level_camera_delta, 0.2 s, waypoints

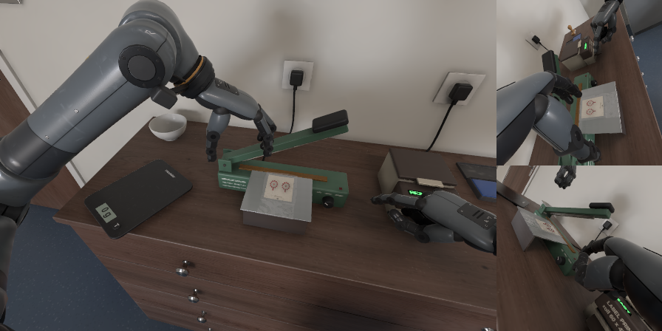R 287 387 260, -22 90 37, -45 -43 78, 0, tips 35 77 94, 29 110 121, 6 40 65, -13 37 59. L -16 276 350, 0 100 0, -97 0 -24, 84, tips 17 4 123, 28 -97 124, 6 -97 125, -17 -97 121. Camera 1324, 0 67 75, 100 0 0

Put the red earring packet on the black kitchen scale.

R499500500t500500500i500499501m500500500r500500500 L521514488499518499501t500500500i500500500m500500500r500500500
